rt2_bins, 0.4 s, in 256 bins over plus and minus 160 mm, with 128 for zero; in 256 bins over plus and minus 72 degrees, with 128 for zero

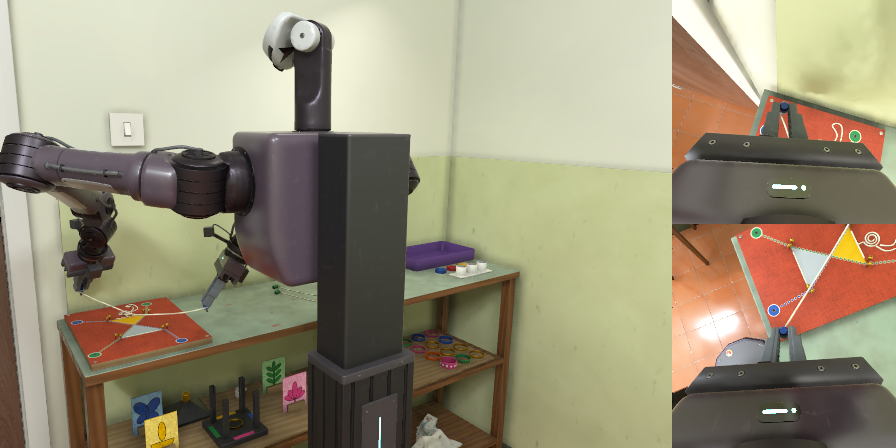R 354 107 102, 16 53 -83, 96 -29 0, 11. L 642 336 102, 60 13 -79, 22 -98 0, 12. Base. Camera -801 552 525, 80 -57 -19, -58 -82 2

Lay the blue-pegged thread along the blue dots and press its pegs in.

0 126 127 103 138 125 128 255 126 128 103 130 121 128 255 128 128 128
